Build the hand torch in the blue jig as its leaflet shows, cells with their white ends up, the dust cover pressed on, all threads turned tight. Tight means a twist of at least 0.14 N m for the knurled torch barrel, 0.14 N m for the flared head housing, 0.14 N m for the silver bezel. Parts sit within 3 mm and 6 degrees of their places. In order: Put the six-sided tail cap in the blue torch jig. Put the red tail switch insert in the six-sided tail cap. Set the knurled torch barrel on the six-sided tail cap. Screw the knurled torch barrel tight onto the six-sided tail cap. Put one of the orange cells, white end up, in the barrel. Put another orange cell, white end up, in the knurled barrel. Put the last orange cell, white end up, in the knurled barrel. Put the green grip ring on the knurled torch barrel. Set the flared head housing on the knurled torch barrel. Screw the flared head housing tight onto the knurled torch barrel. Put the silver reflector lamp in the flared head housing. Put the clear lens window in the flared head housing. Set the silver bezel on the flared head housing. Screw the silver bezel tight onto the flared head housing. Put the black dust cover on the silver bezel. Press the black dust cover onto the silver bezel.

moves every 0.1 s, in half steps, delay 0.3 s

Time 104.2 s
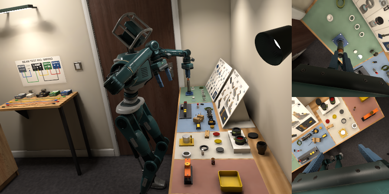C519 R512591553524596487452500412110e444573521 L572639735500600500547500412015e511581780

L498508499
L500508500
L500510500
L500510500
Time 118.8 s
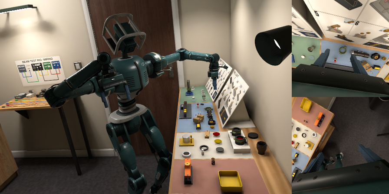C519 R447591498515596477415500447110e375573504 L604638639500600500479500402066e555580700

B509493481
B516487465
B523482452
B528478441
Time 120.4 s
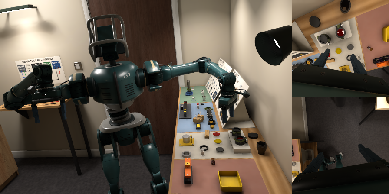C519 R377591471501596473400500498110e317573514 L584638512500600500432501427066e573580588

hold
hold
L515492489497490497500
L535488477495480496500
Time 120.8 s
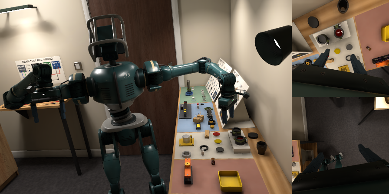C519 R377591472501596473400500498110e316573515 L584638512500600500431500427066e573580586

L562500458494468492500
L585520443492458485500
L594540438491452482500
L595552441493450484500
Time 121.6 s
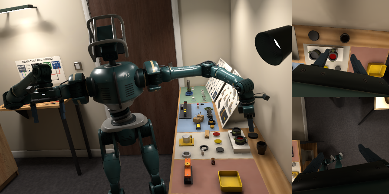C519 R377591472501596473400500498110e316573515 L609646495514599496471500404066e575582570

L512536495500484497500
hold
hold
hold
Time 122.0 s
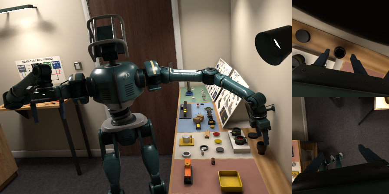C519 R377591472501596473400500498110e316573515 L618660489517599500498501400066e573588554

hold
hold
L502500501
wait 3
L495518503
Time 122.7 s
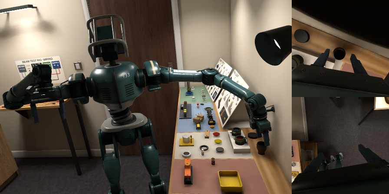C519 R377591472501596473400500498110e316573515 L618661489518598500499500400066e573589553

L492538504
L493544502
L497538500
L500522500
L500508500
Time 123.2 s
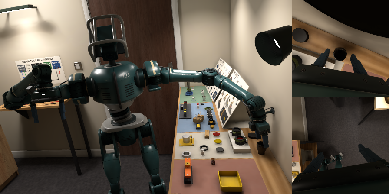C519 R377591472501596473400500498110e316573515 L617665490518598500499500400066e573590553

hold
L500500500499500502472
hold
hold
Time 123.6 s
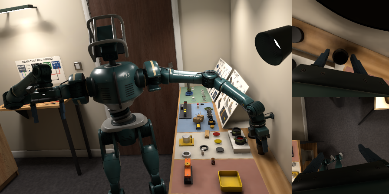C519 R377591472501596473400500498110e316573515 L617670490518598500499500400066e572591552

hold
hold
hold
L499500502501500498492
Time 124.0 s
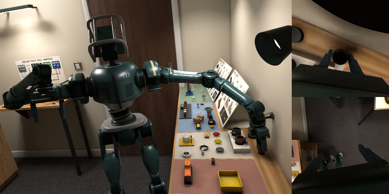C519 R377591472501596473400500498110e316573515 L617670490517599499499500400045e572592552

hold
L500500500
hold
hold
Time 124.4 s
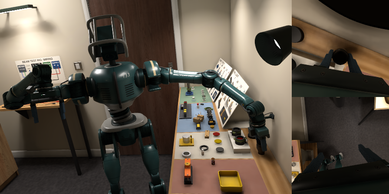C519 R377591472501596473400500498110e316573515 L617670490518598500499500400044e572591552

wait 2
L500470500
L499436502
L493408505499496502500
L488392508499490502500
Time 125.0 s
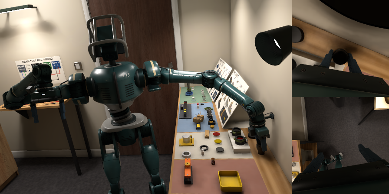C519 R377591472501596473400500498110e316573515 L617669490517598500499500400044e572591552

L484386510500466500500
L481386513500440500500
L479394516502422501500e503474497
L477402517502412501500e499476489
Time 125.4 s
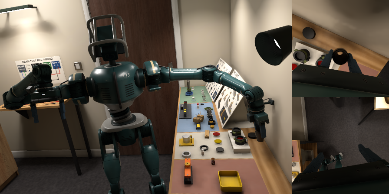C519 R377591472500596473400500498110e316573515 L615648491517599500505499400044e574586558

L476410516501408498500e495480485
L476416516501408498500e496482486
L474422515500408500500
L473428516502410501500
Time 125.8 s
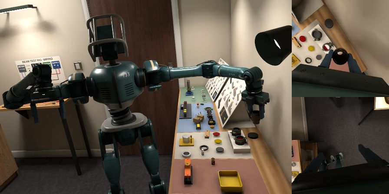C519 R377591472501596473400500498110e316573515 L611626495513599510561500420044e574580559

L476440513502420501500e496472489
L478452510500432500500e496458505
L477456512500434500500e497452510
L474454515500428500500e496448515
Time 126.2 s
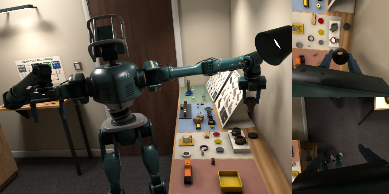C519 R377591472500596473400500498110e316573514 L605609498504599517597500476044e574577556

L471450515500422500500e493448520
L466456518500420500500e495460527
L462470520500420500500e499478536
L465498520502422501500
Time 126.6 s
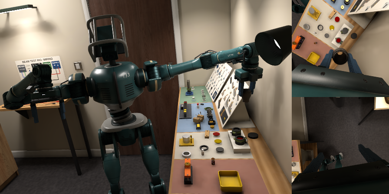C519 R377591472500596473400500498110e316573515 L600599501495599516596500529044e573567558

L471526515502422501500
L479546509502416501500
L485554505500410500500
L490556502500408500500
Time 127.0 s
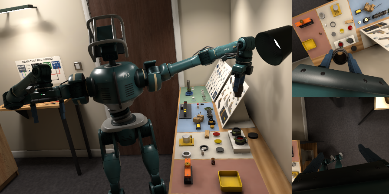C519 R377591472501596473400500498110e316573514 L592595505486599511563500578044e573563565

L496556499500408500500
L497556497500410500500
L498554499500412500500
L500542497500426500500
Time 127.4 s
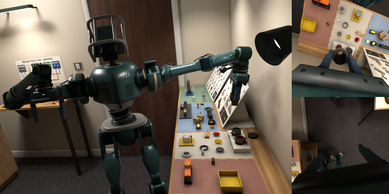C519 R377591472501596473400500498110e316573514 L589607506482598500501500600044e575574573

L501532498500444500500e499516520
L501518498500468500500
hold
L500498500500498500500
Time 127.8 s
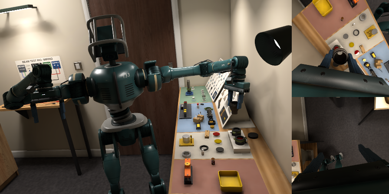C519 R377591472501596473400500498110e316573514 L589618506485598490445500583044e574584580

hold
hold
hold
B499501504
B499502511
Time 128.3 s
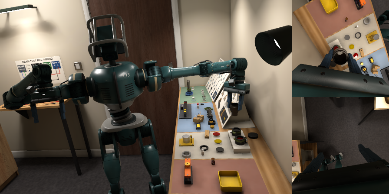C519 R377591472501596473400500498110e316573515 L589620506486598489437500577044e574585581

B498502519
B498503527
B497504535
B497505543
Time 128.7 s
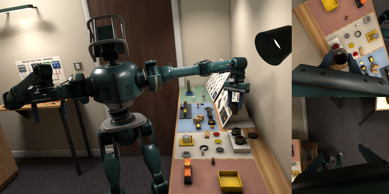C519 R379591471501596473400500496110e317573513 L591620509487598488435500576044e574585583

B496506550
B495507556
B494508561
B494508566
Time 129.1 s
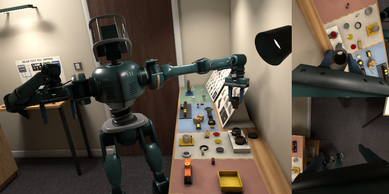C519 R393591466504596473401500485110e325573502 L599620529488598487427500568044e574585599

B494509571
B494509576
B493509579
B493509580
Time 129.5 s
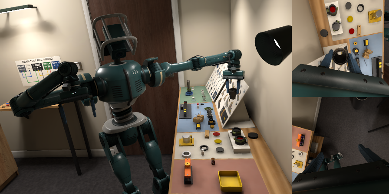C519 R417591462509596474406500466110e343573486 L607620563491598485415500553044e569585626

B493510581
B493510582
B492510582
B493510581
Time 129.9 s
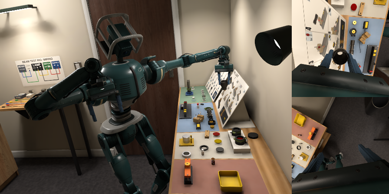C519 R447591464515596477417500444110e370573469 L608620608495598483405500531044e556585659

B493509578
B493509576
B494509572
B494508568
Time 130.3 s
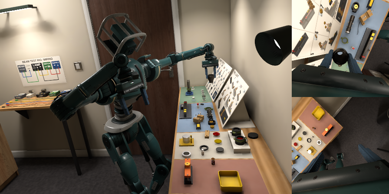C519 R477591474520596482433500426110e401573459 L597620653499598482400500506044e535585689

B495507562
B495507557
B496506551
B496505544
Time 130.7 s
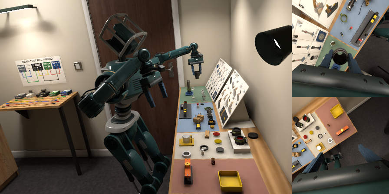C519 R501591488524596487451500413110e430573457 L580620688503598482401500485044e510585711

B497504536
B498504528
B498503521
B499502513
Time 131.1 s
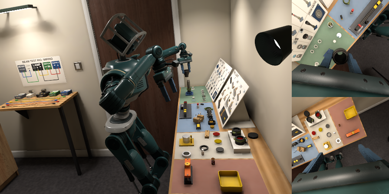C519 R515591500525596490464500407110e451573459 L563620710506598483404500470044e489585723

hold
hold
hold
hold
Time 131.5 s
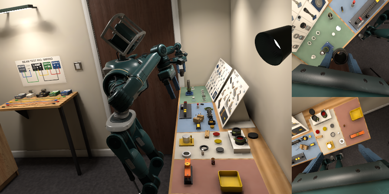C519 R520591505526596492469500405110e459573462 L556620717506598483406500465044e480585727

L502498501500498500500
L512492508500488500500
L526488519500474500500
L548500536500456500500
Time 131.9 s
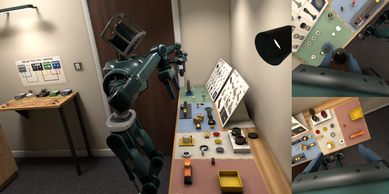C519 R520591505526596492469500405110e459573462 L556620717506598483406500465044e480585727

L568520550500442500500
L572542554502432501500
L568556550503430500500
L547558537501442498500
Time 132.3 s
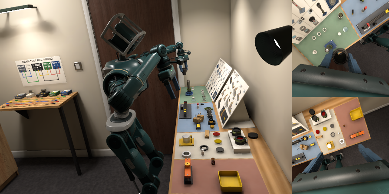C519 R519591505526596492469500405110e459573462 L564619723510598485418499443044e484581726

L524552521501458498500
L511530509501476498500
L503510503
hold
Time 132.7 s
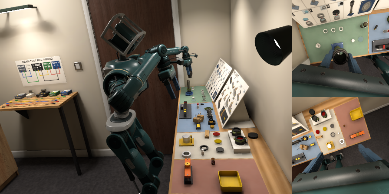C519 R520591505526596492469500405110e459573462 L577631732515599491452499412044e494575723

hold
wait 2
L500498497
hold
L501500498
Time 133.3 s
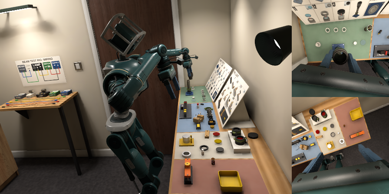C519 R520591505526596492469500405110e459573462 L577633733516599493458500409044e495575723

hold
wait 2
L496498502
L490500505
L489500507
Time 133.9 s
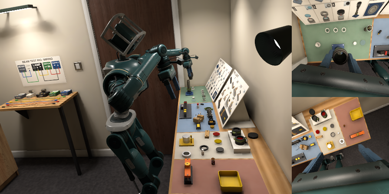C519 R520591505526596492469500405110e459573462 L578633732516599493458500409044e495575723

L490500505
L492500504
L489500504
L488500505
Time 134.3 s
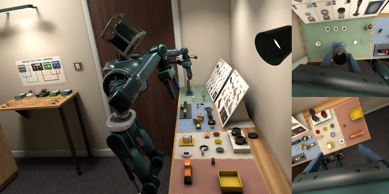C519 R520591505526596492469500405110e459573462 L576633733516598493458500409044e493576724

L489502507
L490502505
L492502504
L495502503
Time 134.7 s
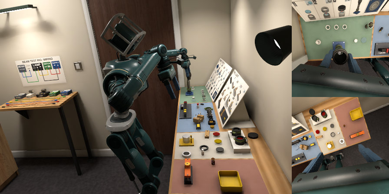C519 R520591505526596492469500405110e459573462 L573634734516599493458500409044e491577724

L499504502
L500508500
L500508500
L500508500
